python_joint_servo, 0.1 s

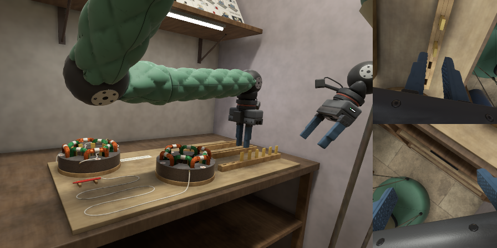R joints -23 22 -3 141 41 -86 -35, 414 -194 994, 27 47 -84, 86 -51 -1, 110. L joints 48 18 -78 101 50 -94 -1, 610 -106 936, -1 0 -100, -98 -20 1, 22. Torso joints 930. Base. Camera -12 406 1115, 89 -42 -15, -42 -91 6
right.servo_j([-0.410, 0.392, -0.057, 2.461, 0.711, -1.508, -0.608])
right.gripper.move(0.110)
left.servo_j([0.833, 0.317, -1.355, 1.768, 0.880, -1.648, -0.021])
left.gripper.move(0.022)
torso.move(0.930)
base.move(0.000, 0.000, 0.000)

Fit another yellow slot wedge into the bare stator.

left.servo_j([0.832, 0.312, -1.357, 1.762, 0.877, -1.644, -0.024])
